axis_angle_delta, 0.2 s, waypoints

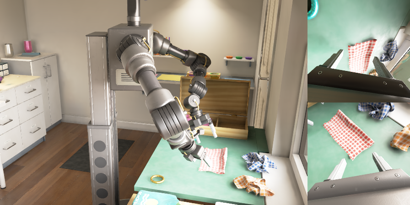R 373 -228 64, 50 40 -77, 71 -69 11, 80. L 426 25 65, 39 -34 -85, 80 -33 50, 90. Base. Camera 209 -1473 742, -4 95 -31, 100 4 1

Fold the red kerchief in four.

right position: 0.4 -0.7 0.9; rotation: 0.41 0.58 -0.70 10.0
left position: 0.3 -0.7 0.8; rotation: 0.50 0.19 -0.84 4.7
base: 0.0 0.0 0.0
